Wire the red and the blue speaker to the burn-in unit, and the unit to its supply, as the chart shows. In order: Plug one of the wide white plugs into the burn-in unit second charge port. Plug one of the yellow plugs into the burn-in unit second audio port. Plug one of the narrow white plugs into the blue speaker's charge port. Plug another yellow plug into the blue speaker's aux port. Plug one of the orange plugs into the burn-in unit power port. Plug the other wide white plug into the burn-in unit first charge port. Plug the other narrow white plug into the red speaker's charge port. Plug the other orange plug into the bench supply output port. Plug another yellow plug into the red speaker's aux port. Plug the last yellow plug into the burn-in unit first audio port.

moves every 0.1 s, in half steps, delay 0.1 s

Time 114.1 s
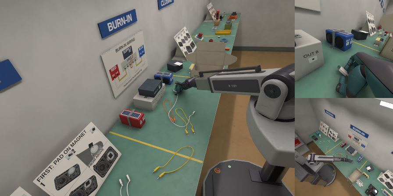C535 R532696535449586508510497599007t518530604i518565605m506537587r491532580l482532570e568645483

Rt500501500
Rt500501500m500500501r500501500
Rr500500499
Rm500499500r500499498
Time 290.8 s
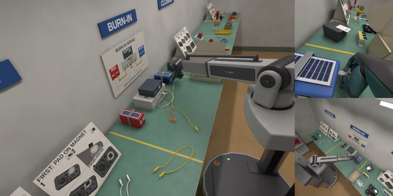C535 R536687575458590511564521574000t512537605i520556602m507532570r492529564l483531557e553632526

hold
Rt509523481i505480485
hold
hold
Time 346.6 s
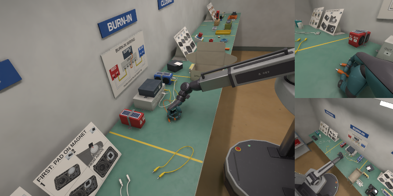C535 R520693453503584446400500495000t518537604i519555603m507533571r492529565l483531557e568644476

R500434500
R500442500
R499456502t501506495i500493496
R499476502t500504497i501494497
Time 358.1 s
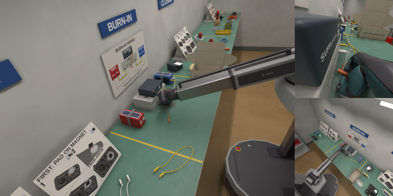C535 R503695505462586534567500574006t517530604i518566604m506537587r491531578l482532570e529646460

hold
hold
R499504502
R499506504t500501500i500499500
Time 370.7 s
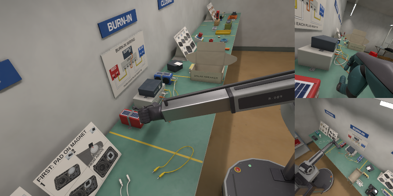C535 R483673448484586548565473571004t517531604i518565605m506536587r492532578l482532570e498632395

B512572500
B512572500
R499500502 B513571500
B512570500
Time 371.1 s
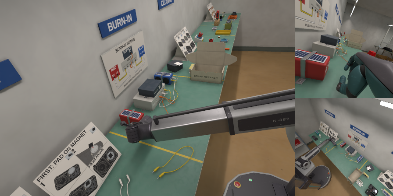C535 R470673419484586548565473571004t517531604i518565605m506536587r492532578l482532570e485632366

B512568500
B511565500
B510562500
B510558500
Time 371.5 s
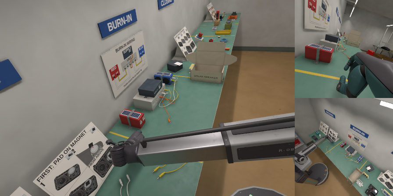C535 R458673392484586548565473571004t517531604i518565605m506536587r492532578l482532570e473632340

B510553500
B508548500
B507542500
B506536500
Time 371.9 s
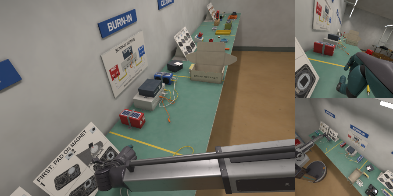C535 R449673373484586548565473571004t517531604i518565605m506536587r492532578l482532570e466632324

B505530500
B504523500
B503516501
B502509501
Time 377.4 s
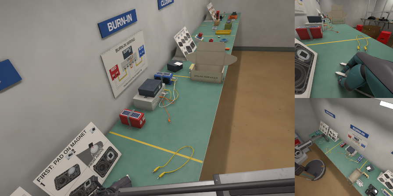C535 R442692352467581548587507548000t516536623i516561622m506536587r492532578l482532570e459644309

Rt499506499i499507501
Rt499504499
Rt500514494i501492499m500500498r500499498l501500499
Rt502525487i503479494m500498496r500499496l501499497
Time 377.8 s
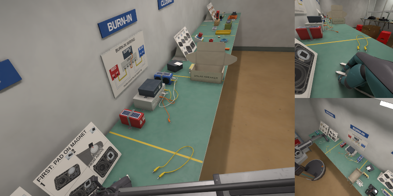C535 R442692352467581548587507548000t516539623i516563622m506536587r492532578l482532570e459644309

Rt504532481i505470488m500498496l502499496
Rt503529483m500498496r500499496l502499496
Rt503531483i506469487m501498496r500499496l502499496
Rt503531482m501498496r500499496l501499496
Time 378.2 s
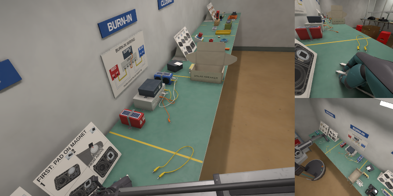C535 R442692352467581548587507548000t517543621i517561622m506536585r492531575l483531566e459644309

Rm501498496r500499496l501499496
Rm500498496r500499496
Rt504531482m500498496r500499496l500500498
R500496500t503530483i505471488m500498496r500499496
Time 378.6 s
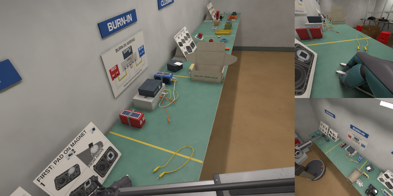C535 R442692353467581548587507548000t516543621i516561622m506536583r492529570l484530560e459644309

R502486501
R504474501t502526487i504475491m500498496r500500496l500501499
R510466501t501517493i502483495r500500496l501501498
R523456501t500512495i500488497m501499496r500500496
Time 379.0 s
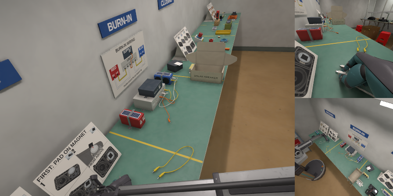C535 R442688353467581548587507548000t516544621i518562622m506536582r492529567l483530558e459641309

R539446505m501499496r500500496l500501499
R556442509m501499496
R571444509t501514494i502489497m500499496
R571452509t501517492i502486496m500499496
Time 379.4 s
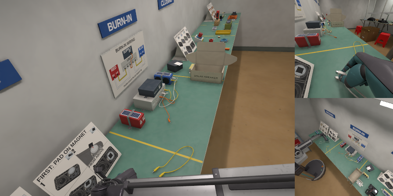C535 R454675354467581548587507548000t516543622i516561622m506535580r492529564l483531556e472629309

R563464509500502500500t502520491i503482495m500499496
R547474505t502522489i503479493m500499496
R532480505t502519491i503481494m500499496
R516490503t501512495i502488497m500499496
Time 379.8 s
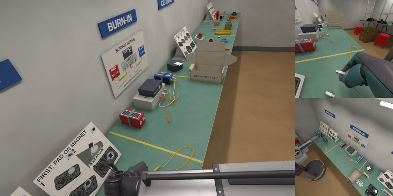C535 R465669355467581548587507548000t516543622i516562622m506535576r492529564l483531556e483623310

Rm501499496
hold
Rm500499497
hold
hold
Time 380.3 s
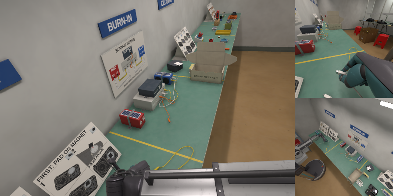C535 R466668355467581548588507548000t516543622i516562622m507534572r492529564l483531556e483622310

B500498500
B500491500
B501480500
B501469500
R500500506 B501460500
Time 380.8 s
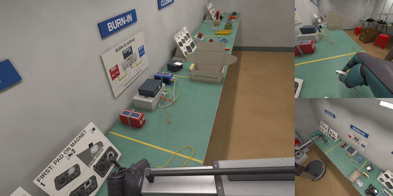C535 R467668360467581548588507548000t516543622i516562622m506534571r492529564l483531556e485622318

B501452500
B501445500
B501439500
B501435501
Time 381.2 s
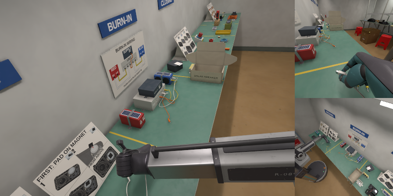C535 R472668382467581548588507548000t516543622i516562622m506534571r492529564l483531556e490622341

B502432501
B502432500
B502433500
B501436500
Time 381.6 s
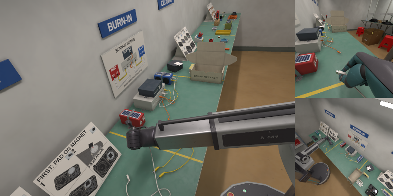C535 R478668410467581548588507548000t516543622i516562622m506534571r492529564l483531556e497622369

B501441500
B501447500
B501455500
B501464500
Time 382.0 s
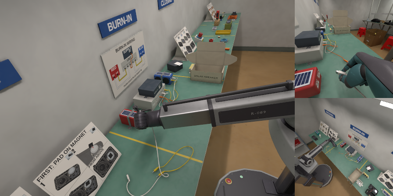C535 R484668434467581548588507548000t516543622i516562622m506534571r492529564l483531556e502622391

B501473500
B500484500
hold
hold
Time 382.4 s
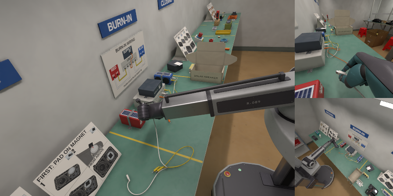C535 R486668444467581548588507548000t516543622i516562622m506534571r492529564l483531556e504622399

hold
hold
hold
hold
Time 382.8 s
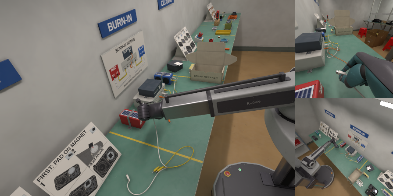C535 R486668443467581548588507548000t516543622i516562622m506534571r492529564l483531556e504622399

hold
R508500520493496508500
R517502542484494516500
R526502560476490521500t502513494i502486496m501499498
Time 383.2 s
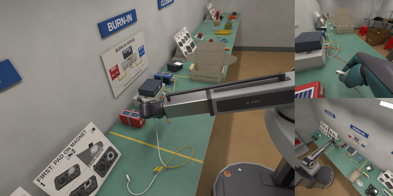C535 R488669447461582543586515549000t516543622i516562622m506534571r492529564l483531556e508620404

R530502567469486528500t503516493i503483495
R533500570463484534500t503519491i503480494m500499499
R535500571459482539500t503522489i504478492
R533502570459482539500t503525487i504475491
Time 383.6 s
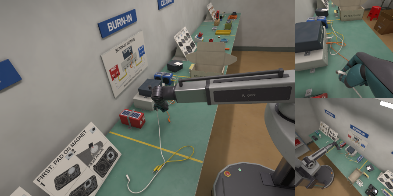C535 R494669460439577516573547550000t517543622i517561622m507533571r492529564l483531556e527614425

R532502568459482539500t503527485i504472489
R530506567459480539500
R530508567459480539500t504527485
R529512569459482539500t505527485i503472489
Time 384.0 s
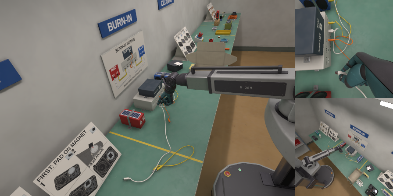C535 R500670473419557485548579539000t516543622i518561622m507533571r492529564l483531556e546616451

R527516570459482539500
R525522570462482538500
R522526565464484536500
R517530555469486529500
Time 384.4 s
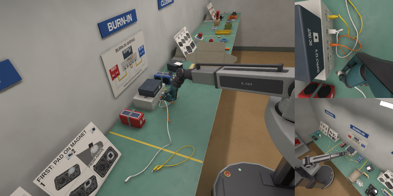C535 R505673487411525463520596517000t516543622i516561622m507533571r492529564l483531556e560627477

R512532544476488521500
R506532532484492516500t505524487i504476491
R502528520490496509500t504516493i502485496m500499498l501500500
R498526512t503512495i501489497
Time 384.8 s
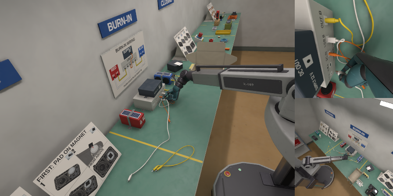C535 R507678493411509455507600506000t517543622i517561622m507533571r492529564l483531556e563637490

R497526508
R499516504t500516494i502488497
Rm500500499
hold
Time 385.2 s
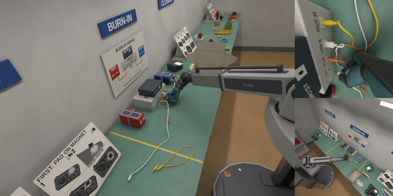C535 R507682495411508455507600505000t516543622i516561622m506533570r492529563l483531556e563642492

R498500499
hold
hold
hold
R498500499
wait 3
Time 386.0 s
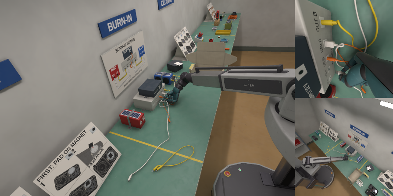C535 R506682494411508455507600505000t516543623i517561622m506533571r492529563l483531556e563642492

R495504502497498503500t501519492i502485496l501500501
R490506503494498506500
R485508506490496509500t501519491i502484495
R483508507490496511500
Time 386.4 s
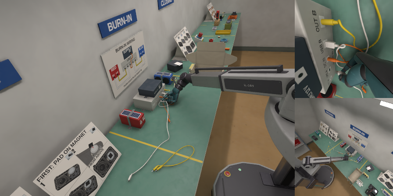C535 R505683495412503453503600501000t516543623i516561622m506533571r492529563l483531556e562645495

R485508507490496509500
R487506506493496508500
R487504506496498505500
R486502504
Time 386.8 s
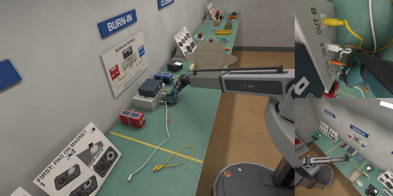C535 R502684497413495452497600495000t516544622i516562622m506533571r492529563l483531556e560649499

R488500504
R490500505
R490500503
R493500502
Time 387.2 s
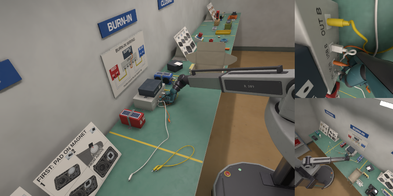C535 R500684497413495452497600495000t515544622i516562622m506533571r492529563l483531556e559649500

R493500502
Rt502521491i503482495l500500501
R495502502t503524488i504478493
Rt504527486i504474491
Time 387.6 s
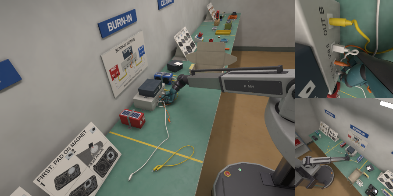C535 R500684498413495452497600495000t515544622i517562622m506533571r492529563l483531556e558649500

R496500501t504529483i503471488
Rt505532481i503467486
Rt506535478i504464483
Ri505465484
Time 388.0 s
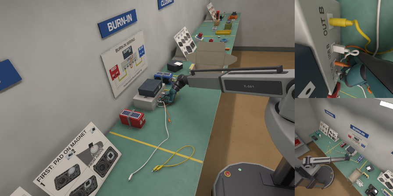C535 R500684498413495452497600495000t515545622i517562622m506533571r492529563l483531556e558649500

hold
hold
hold
R493500502491498495500t508540471i509459478
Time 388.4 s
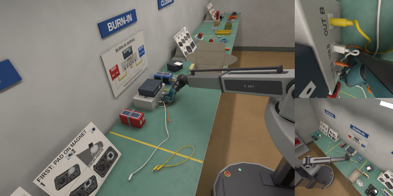C535 R499684498413495452497600495000t514545622i516562622m506533571r492529563l483531556e558649500

R489498502480498489500t508541470i509457477
R484498505475498485500t509542470
R482498504477498488500i509457476
R482500502486500493500
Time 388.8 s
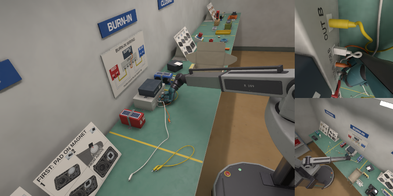C535 R498683498413495452506598480000t512546621i516563622m506533571r492529563l483531556e554649505

R487500502494500498500
hold
hold
R487498500
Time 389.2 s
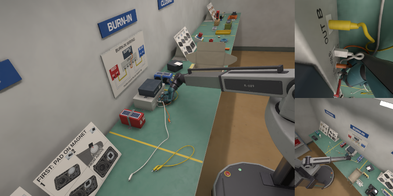C535 R498683499413495452507597477000t511546621i516563622m506534571r492529563l483531556e553649506

hold
R486496504
R483494507
R481494506
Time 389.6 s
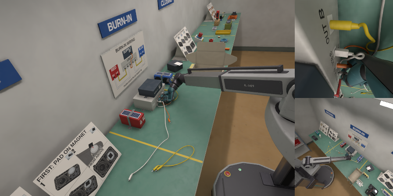C535 R498683499413495452508597477000t510548620i516564622m506534571r492529563l483531556e553649507

R479496506
hold
R482496504
hold
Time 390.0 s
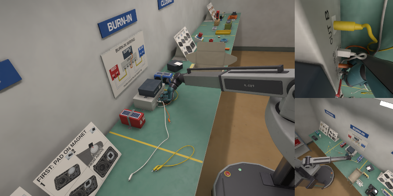C535 R497683499413496452508597477000t508549620i516564623m505534571r492529563l483531556e552649507

Rt514537473
hold
hold
R484494503
R484492505
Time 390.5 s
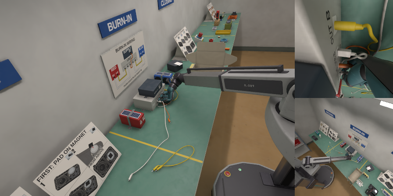C535 R497683500413496452508597477000t508550619i516565623m505534571r492529563l483531556e552649507

R481492506
R478492507
hold
hold
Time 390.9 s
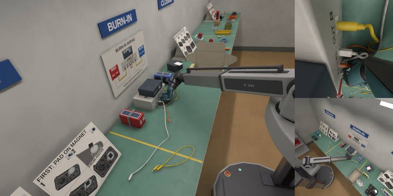C535 R496683500413496451508597477000t507551618i516566623m505534571r492529563l483531556e552648508

hold
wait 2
R482492504
hold
R479492506
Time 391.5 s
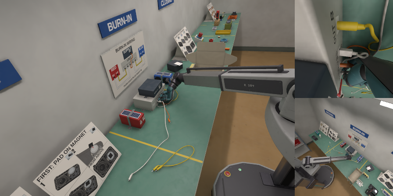C535 R496682500413496452508597477000t507552618i516567623m505534571r492529563l483531556e551648508

R477492507
R477492507
Rt515533476
hold
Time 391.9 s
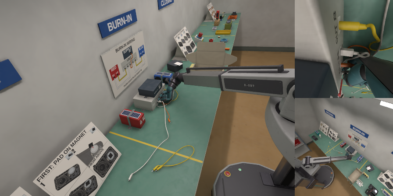C535 R496682500413496452509597477000t506553617i516567623m505534571r492529563l483531556e551648508

hold
R487498502511500510500
R492502497520500515500
R498506495526502517500
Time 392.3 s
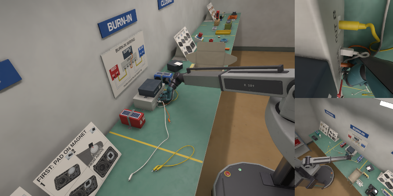C535 R496683500413496451504599484000t507552618i516566623m505534571r492529563l483531556e552648506

R501508496525502515500i508454478m502499499
R499508496516500510500t511523485i506462484m502499501r499500503l501500503
Rt508501498i502482496m501499508r499501510l501499507
Rt506484502i499498499m501500512r499501508l500501509
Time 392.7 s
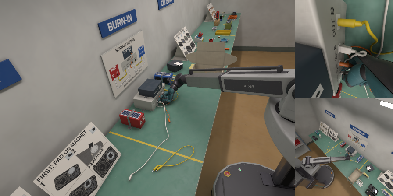C535 R497684499413495451498600495000t509547620i517563623m506533572r492529567l483531559e555649502

Rt505482502i498502500m500502514l499502511
Rt504485501m500503510r500501503
R497500501t502493501i499504501m500504507r500501503l500501506
Rt501499500r500501503
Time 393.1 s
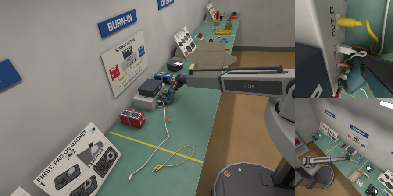C535 R497684499413495452497600495006t516529622i515565623m506535585r492530575l482532569e555649502

R498502499500502500500m501502504r500501503
R507502492503514499500
R518502483505526498500t499501500m500501501
R522500478506532496500
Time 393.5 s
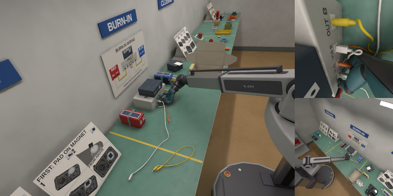C535 R499684498408497460498600497007t515530622i515566623m507537589r492531578l482532571e559648495

R522500480506530496500i500499500m500500499
R513500487503518497500
hold
Ri500499500m500499499
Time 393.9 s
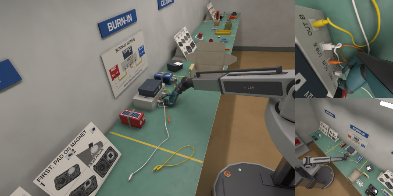C535 R502684496403500474500600500006t515530622i515565623m507537588r492531578l482532571e563647486

hold
hold
R501502498t500501500i500499500
Rt501505499i501494499m500500499r500500499l501500499
Rt502519493i503480494m500499496r500499496l501500497
